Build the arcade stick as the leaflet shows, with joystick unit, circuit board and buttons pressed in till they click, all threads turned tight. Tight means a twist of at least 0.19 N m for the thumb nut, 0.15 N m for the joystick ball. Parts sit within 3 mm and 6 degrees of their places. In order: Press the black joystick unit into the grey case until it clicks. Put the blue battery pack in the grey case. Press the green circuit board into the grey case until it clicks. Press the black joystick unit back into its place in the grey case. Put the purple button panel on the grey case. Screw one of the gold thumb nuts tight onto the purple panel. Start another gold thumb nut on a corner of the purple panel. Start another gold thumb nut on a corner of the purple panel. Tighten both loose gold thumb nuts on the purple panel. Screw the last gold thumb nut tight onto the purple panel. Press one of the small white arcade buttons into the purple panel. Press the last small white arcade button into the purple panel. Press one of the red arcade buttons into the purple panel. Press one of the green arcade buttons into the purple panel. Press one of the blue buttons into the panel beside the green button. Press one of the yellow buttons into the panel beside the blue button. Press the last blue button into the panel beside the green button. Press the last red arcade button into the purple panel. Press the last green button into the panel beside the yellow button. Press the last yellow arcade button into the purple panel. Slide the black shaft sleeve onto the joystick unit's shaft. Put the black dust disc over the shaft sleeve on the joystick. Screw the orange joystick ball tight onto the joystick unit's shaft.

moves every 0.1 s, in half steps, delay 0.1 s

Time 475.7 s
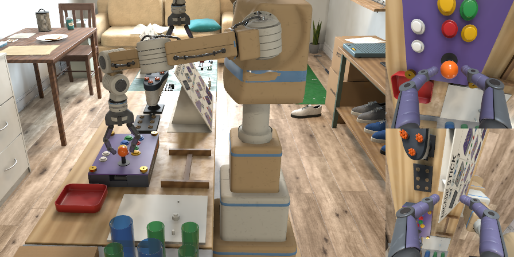C525 R488603672500600500600500509038t500473646i500527647e523521711 L440659552500600500598500518043t500530646i500471647e477569518

Lt500495500i500506500
hold
Lt500495500i500506500
Lt500495500i500506500
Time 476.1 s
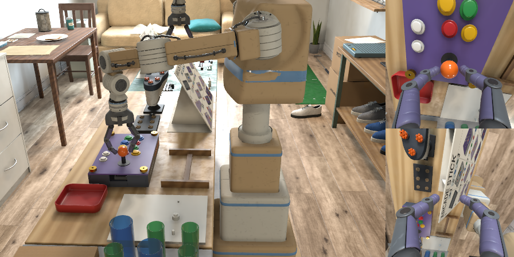C525 R488603672500600500600500509038t500473646i500527647e523521711 L440659552500600500598500518034t500525646i500475647e477569518

Lt500495500i500501500
Lt500499500i500502499
Lt500497499i500507498
Lt500495498i500511497
L502498498500508500500
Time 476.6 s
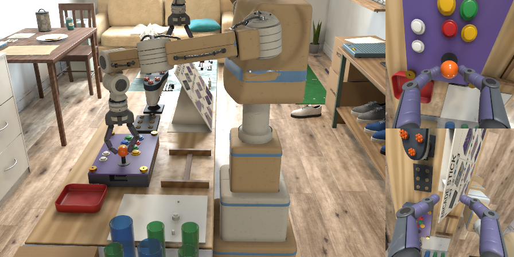C525 R488603672500600500600500509038t500473646i500527647e523521711 L440659552500600500598500518030t500523646i500476647e477569518

L504498498500546500500t500494498e500488506
L504498498500588500500
L504498498500610500500
L504498498500614500500
